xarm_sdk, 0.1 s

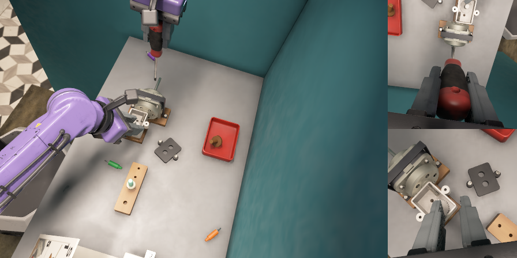R 556 -62 115, 45 36 -82, 63 -78 0, 23. L 597 56 306, -1 1 -100, -97 24 1, 32. Camera 640 -404 788, 9 46 -88, 99 6 13
right.set_servo_cartesian([556.4, -62.4, 115.1, -180.0, -35.2, 38.9])
right.set_gripper_position(205)
left.set_servo_cartesian([596.6, 55.7, 306.1, 179.4, 0.5, -104.0])
left.set_gripper_position(286)

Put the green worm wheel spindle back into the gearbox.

right.set_servo_cartesian([562.4, -118.4, 116.0, -179.6, -34.8, 28.7])
left.set_servo_cartesian([596.7, 54.9, 306.2, 179.4, 0.5, -104.0])
left.set_gripper_position(8)
